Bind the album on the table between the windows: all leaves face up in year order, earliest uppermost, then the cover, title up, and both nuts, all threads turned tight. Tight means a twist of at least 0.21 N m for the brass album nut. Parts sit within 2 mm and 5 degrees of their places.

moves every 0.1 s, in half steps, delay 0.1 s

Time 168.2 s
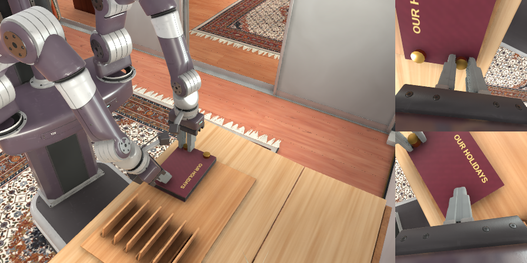C541 R480678405544583535562500421000e422571398 L493678436501600500419501559022e466563460

L496502501500620502500
L496502501500620502500
L496502501502622502500
L498502502502620502500
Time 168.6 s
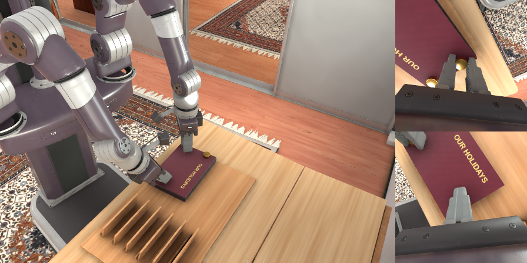C541 R480678405544582535562500421000e422571398 L493678436500600499490501599022e466563460

L498502502500620500500
L498502502500622500500
L498502502500620500500
L498502500500622500500
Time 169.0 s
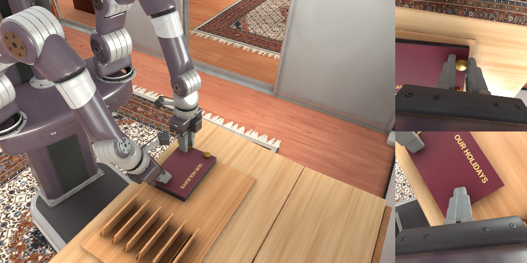C541 R480678405544582535562500421000e422571398 L493678436500600500566500575022e466563460

L498502500500620500500
L498502498500620502500
L496502497500622502500
L495502495498620502500
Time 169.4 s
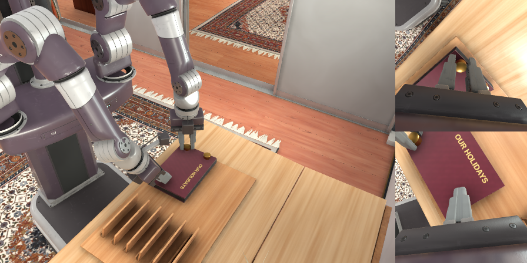C541 R480678405544583535562500421000e422571398 L493678437500600501600500501022e467563460

L492502497498622502500
L492502499499622504500
L492504501500620502500
L492504501500620502500
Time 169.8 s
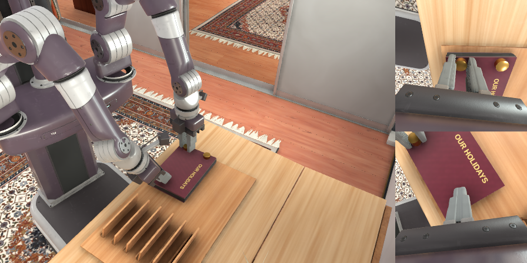C541 R480678405544583535562500421000e421571398 L494678436501600500568499426022e467563460

L494504503502620502500
L494504503502622502500
L494502503502622502500
L495502505502612502500
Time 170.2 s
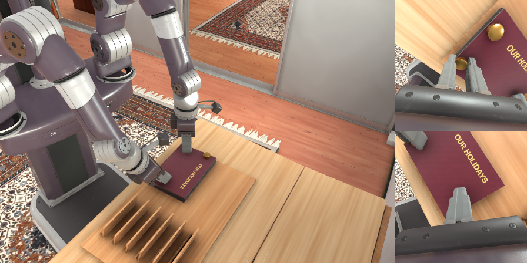C541 R480678405544583535562500421000e422571398 L493678436501600499491499400022e466563460

L497502504502574502500
L497502504502532502500
hold
hold
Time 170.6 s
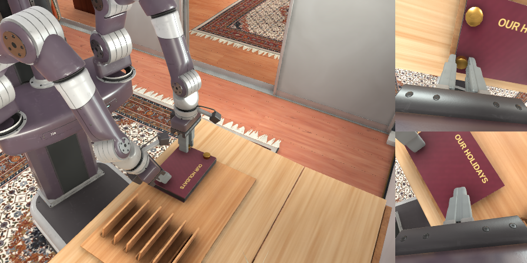C541 R480678405544583535562500421000e422571398 L493678436500600500452500413021e466563460

L497502504500506500529
hold
hold
L500502500
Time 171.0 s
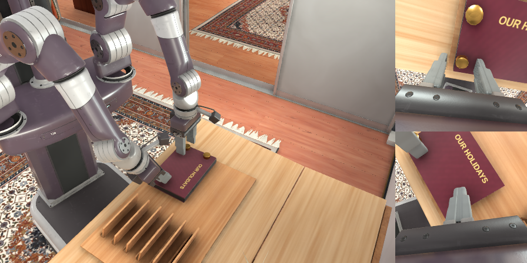C541 R480678405544583535562500421000e422571398 L493678437500600500450500413050e466563460

R500506502 L500500500
R500494502 L500484500
R500478502500500500540 L502464502500498500500
R498452502500500500540 L505444511500488500500
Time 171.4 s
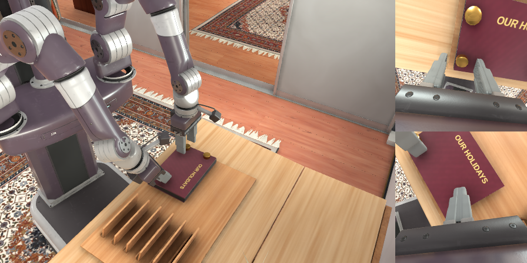C541 R480677405544583535562501421000e421571398 L493676436500600500449500414050e466562461

R496434501500500500535 L511432520500476500500
R498428502 L517430526500468500500
R498432502 L516438528502466500500
R498446500 L513454524502472500500
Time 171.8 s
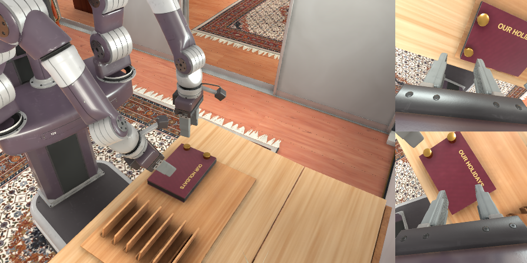C541 R480663405544583535562500421050e416563401 L496661441500600499465499406050e460555468

R498464500 L510470517502480500500
L505486509
R500498502 L502496502500496500500
hold
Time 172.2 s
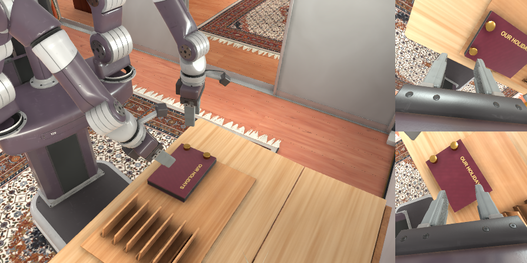C541 R480656405544583535562501421050e411558402 L497656444500600500477500403050e458551473

hold
hold
hold
R498502500 L498504500
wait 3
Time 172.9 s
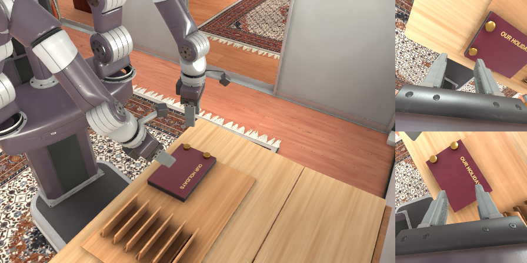C541 R480656405544583535562501421050e411558402 L497656444500600500477500403050e458552473

hold
hold
hold
hold
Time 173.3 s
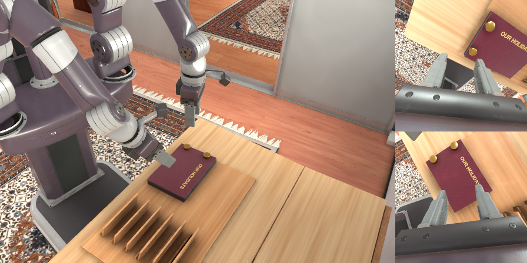C541 R480656405544583535562501421050e411558402 L497656444500600500477500403050e458552473

hold
hold
hold
hold
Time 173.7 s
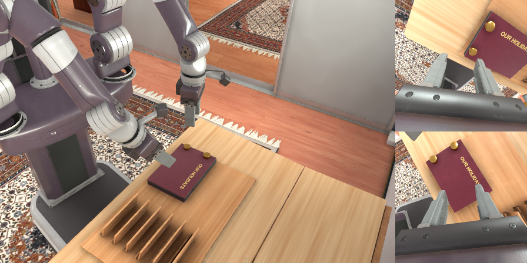C541 R480656405544583535562501421050e411558402 L497656444500600500477500403050e458552473

done
